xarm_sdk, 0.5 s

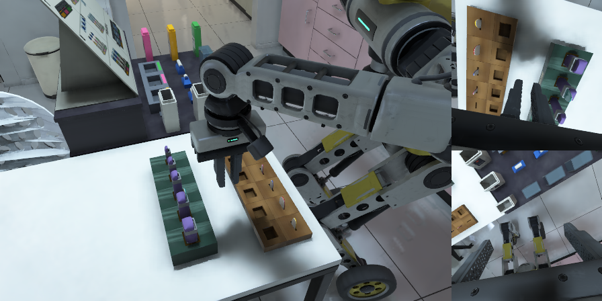R 388 -111 331, 0 0 -100, 0 -100 0, 110. L 432 335 122, 1 0 -100, 95 30 1, 15. Base. Camera 440 732 541, -1 -75 -67, -100 2 -1
right.set_servo_cartesian([387.8, -110.8, 331.0, -179.9, 0.1, -0.1])
right.set_gripper_position(850)
left.set_servo_cartesian([432.2, 335.1, 121.9, 179.7, 0.0, 107.3])
left.set_gripper_position(115)
base.move(0.0, 0.0, 0.0)

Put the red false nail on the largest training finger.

right.set_servo_cartesian([387.9, -110.7, 331.0, -179.9, 0.0, -0.1])
left.set_servo_cartesian([332.6, 318.7, 69.5, 180.1, 0.0, 107.3])
